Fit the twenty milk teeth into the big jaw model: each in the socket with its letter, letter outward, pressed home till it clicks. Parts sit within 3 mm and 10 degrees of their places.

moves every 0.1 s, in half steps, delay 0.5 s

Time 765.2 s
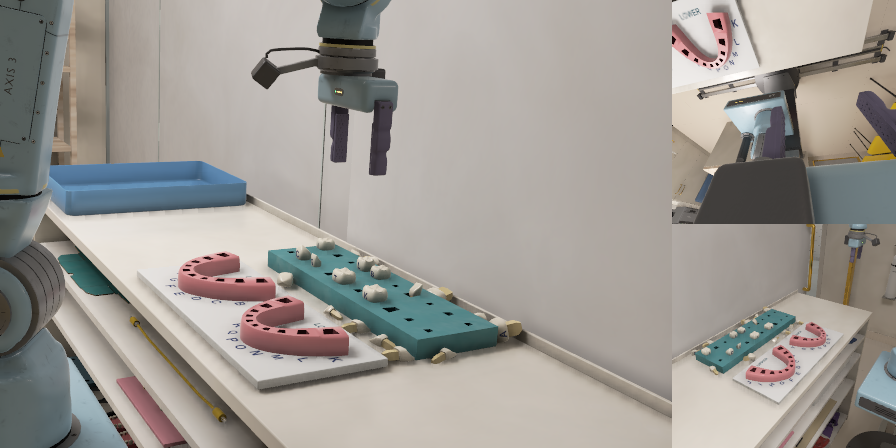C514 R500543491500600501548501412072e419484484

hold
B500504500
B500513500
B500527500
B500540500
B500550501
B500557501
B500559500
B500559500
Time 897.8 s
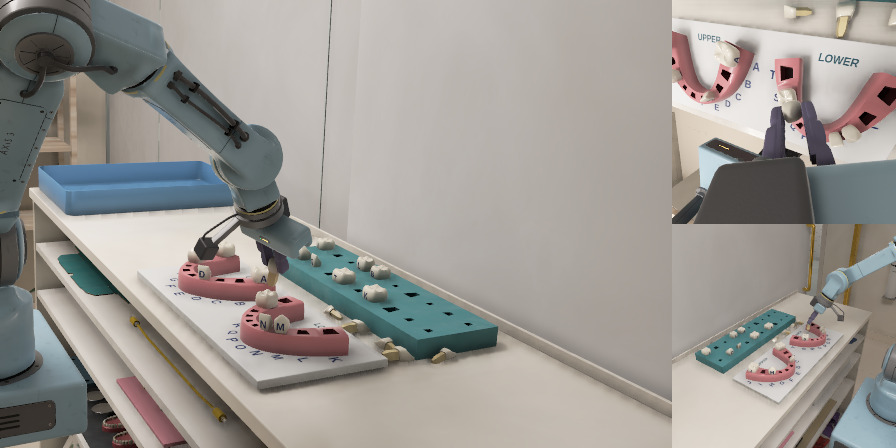C514 R475595555518586547584511447018e418507479

hold
hold
hold
R503504500500512500500
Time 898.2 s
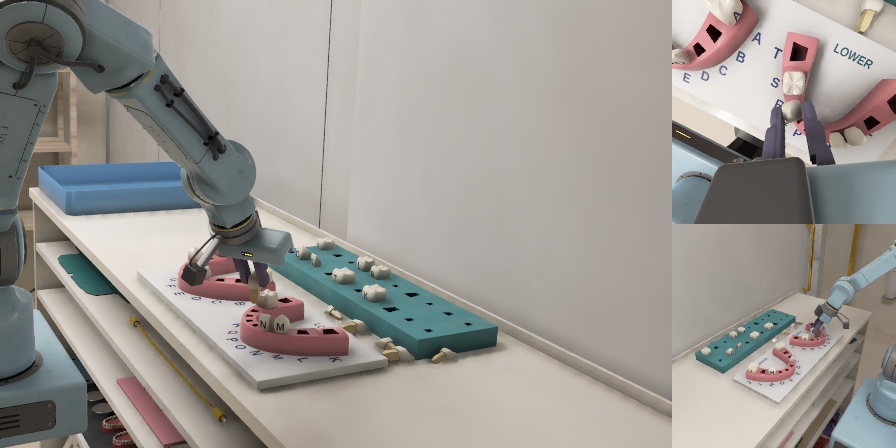C514 R471601554519587546591501459018e419507480

R504508499499520498500
R503510500499516498500
R502512499500510500500
R502516499
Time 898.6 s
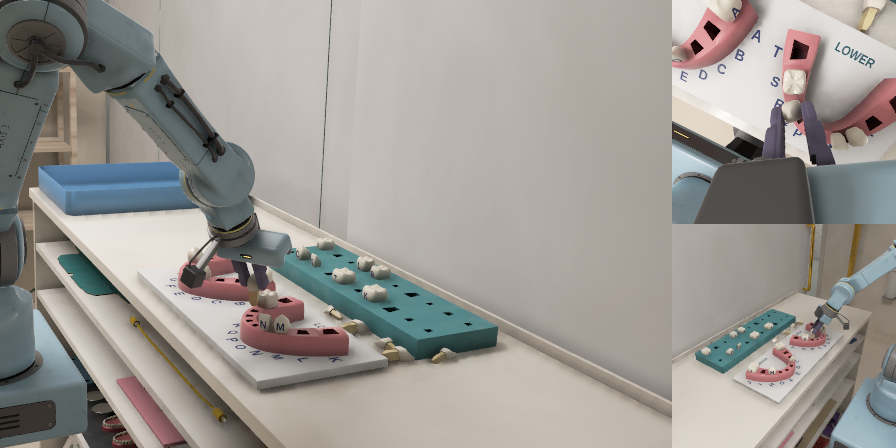C514 R470601554520587545591501459018e419506481

R500518500
R500520500
R500520500
R501520502
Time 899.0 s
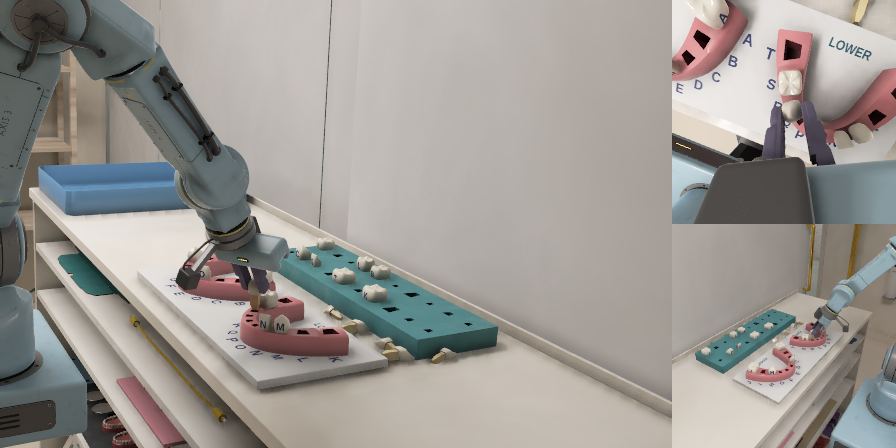C514 R471603554525587543586500449018e419502488

R501518502
R502516503
R502518503
hold
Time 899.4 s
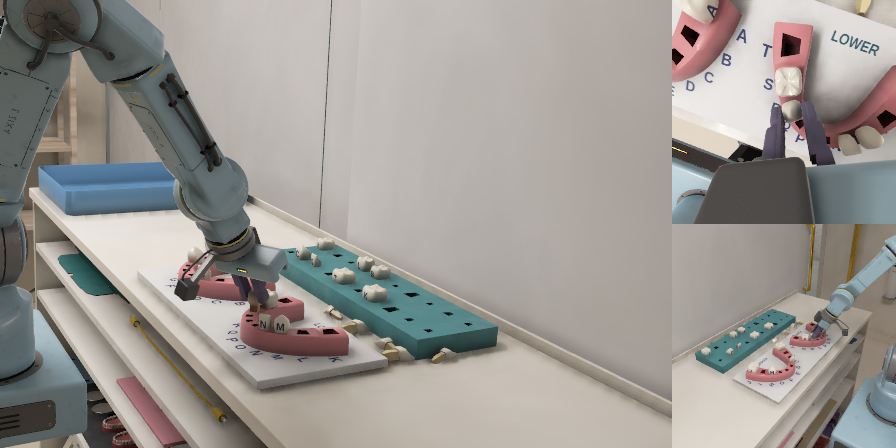C514 R471607554525587543586500449018e422502491

hold
R502512503
R501504502
R503500500
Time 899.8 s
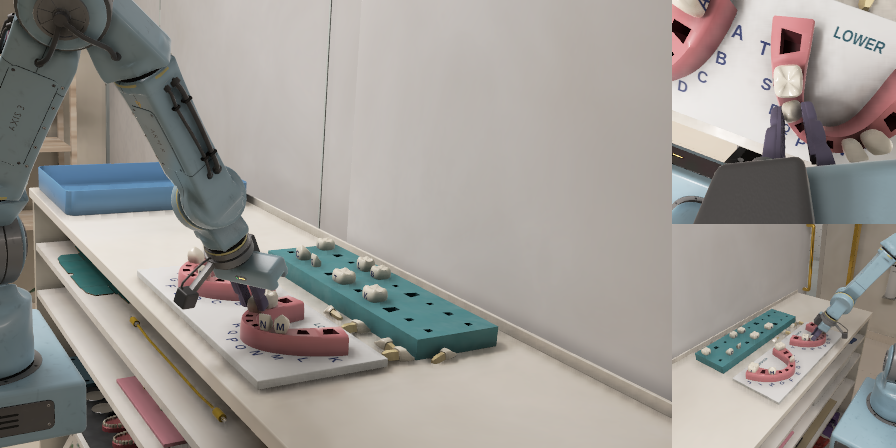C514 R471609554526586543586499449018e423501494

R502496499
R503494500
hold
hold
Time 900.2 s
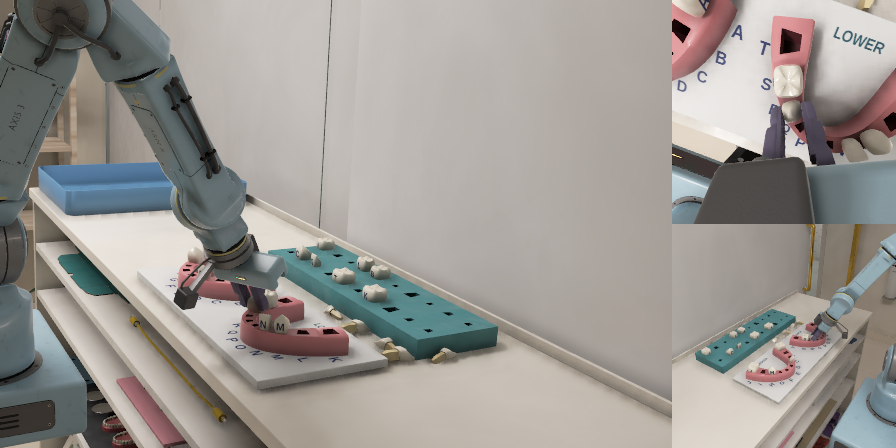C514 R471609554526587543586499449018e423501494

R502494499500502500528
hold
hold
hold
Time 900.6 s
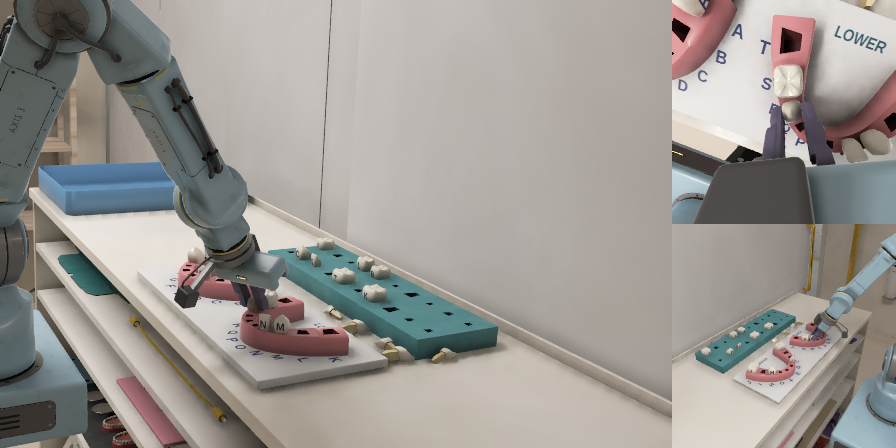C514 R471609554525587542586500449018e423502493

hold
hold
R499490496
R493474488
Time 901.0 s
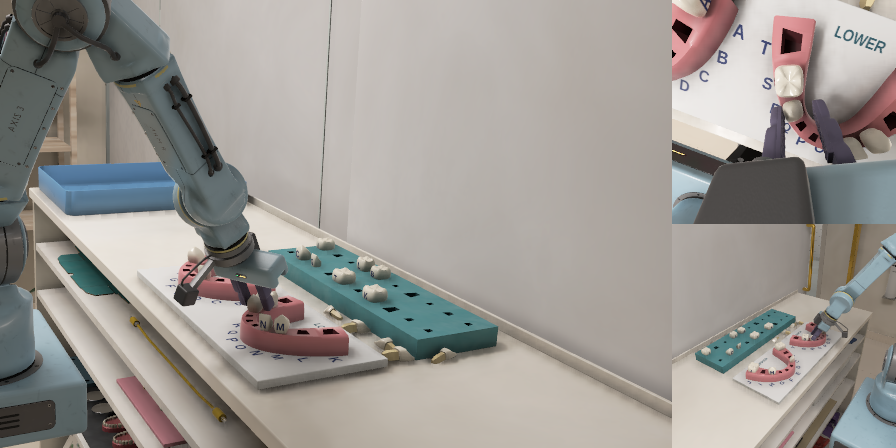C514 R471608554525587542586500449042e423502493

R492466486500502503500
R499476496500506510500
R515490509498516524500
R528498519495528542500
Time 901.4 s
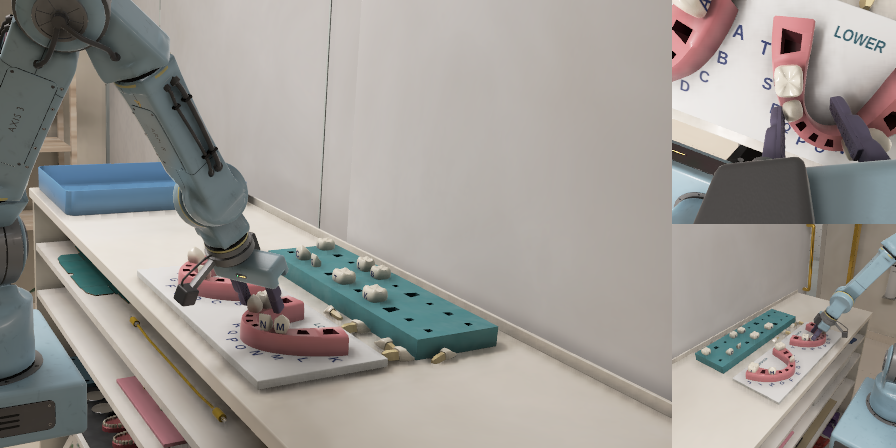C514 R471608554525587542586500449046e422502492

R539502528492540555500e575526528
R551504533487550558500e585526550
R560502537482560555500e586526567
R562502540477566548500e578524576
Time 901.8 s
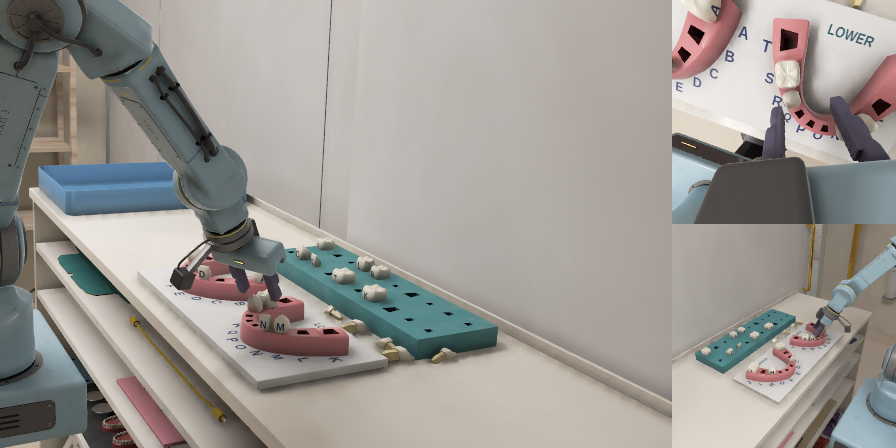C514 R471602553520589540582507444046e419503487

R570502544474576541500e572524589
R581502548469584529500e562522599
R589502552468592517500
R592502553469594506500
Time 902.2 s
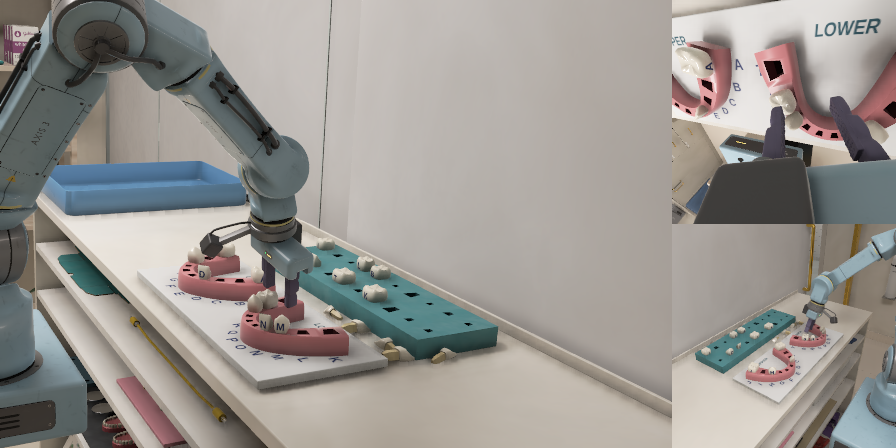C514 R480603559497595531555528421046e432507493

R588502551473592498500
R584502549477588493500
R577506544483580491500e526532576
R564510533487566490500e523532558
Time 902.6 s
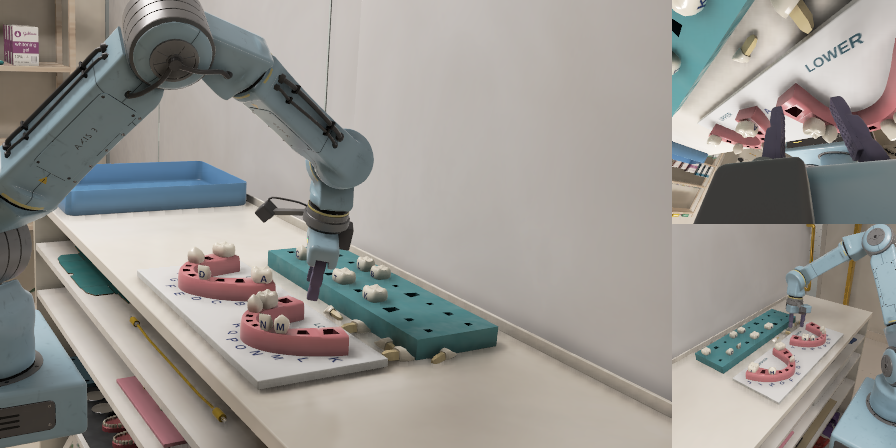C514 R498603570485598516484513402046e450513517

R547514524491550492500e520528545
R528518516493530495500e512522529
R515518506498514497500
R506512501
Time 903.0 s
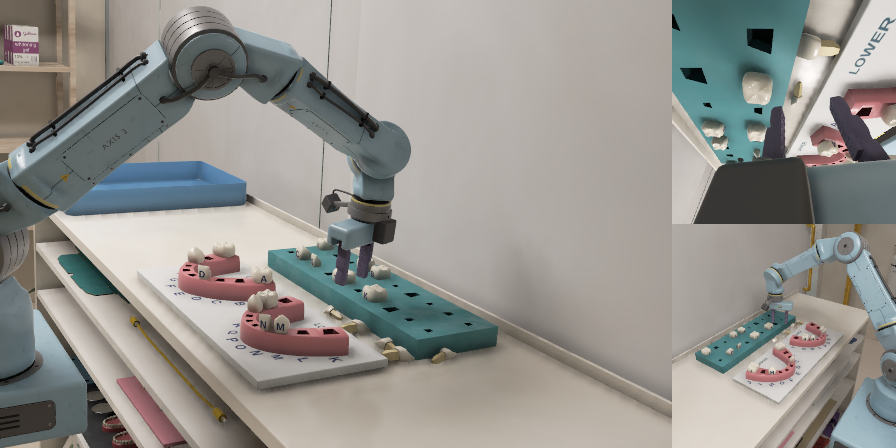C514 R516604581494600505428499431046e457519537

hold
hold
hold
hold
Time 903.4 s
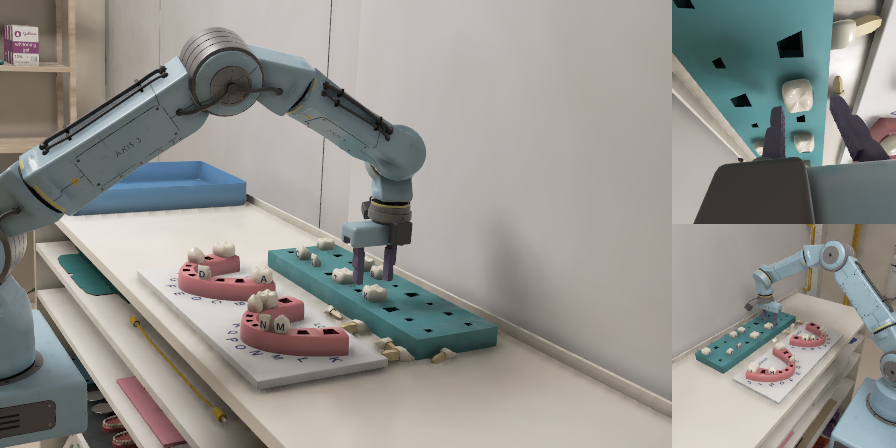C514 R523607585499600500412499452046e460524545

R499512498499500498500
R498524497
R496526498
R497518500
hold
